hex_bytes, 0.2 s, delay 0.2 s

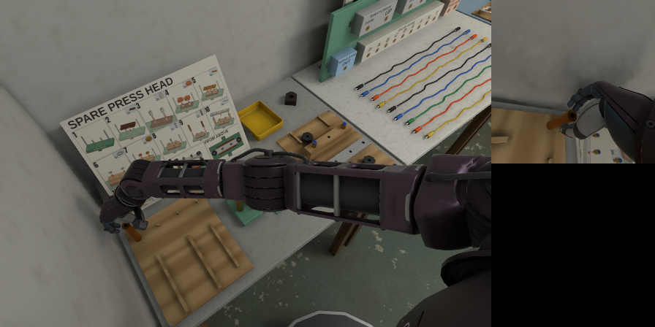R -329 661 292, 0 100 0, -100 0 -9, 31, tips 12 18 105, 20 61 106, 5 61 105, -8 34 56, -18 33 50. Base. Camera 741, -5 81 58, 100 6 0

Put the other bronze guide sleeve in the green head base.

800800800800800800C8D8008008008007E38018007F3800800800800800800800800800800
